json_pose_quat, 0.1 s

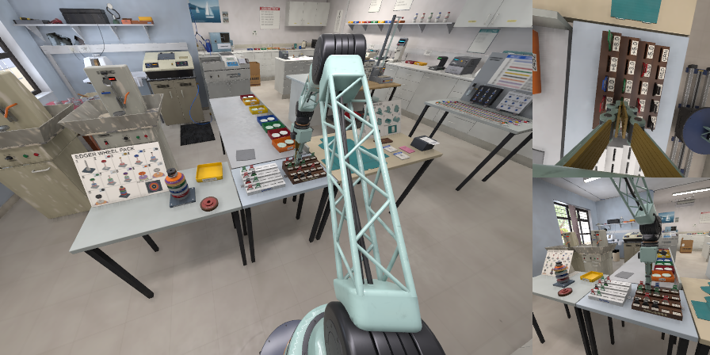R 913 -336 100, 0 0 -100, -100 0 0, 2. Camera 60 182 786, 72 -25 -65, -33 -94 0
{"arm": {"position": [0.913, -0.336, 0.100], "rotation": [0.001, 0.705, -0.709, -0.002], "gripper": 0.002}}

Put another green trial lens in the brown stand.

{"arm": {"position": [0.913, -0.336, 0.093], "rotation": [0.000, 0.705, -0.709, -0.001], "gripper": 0.000}}
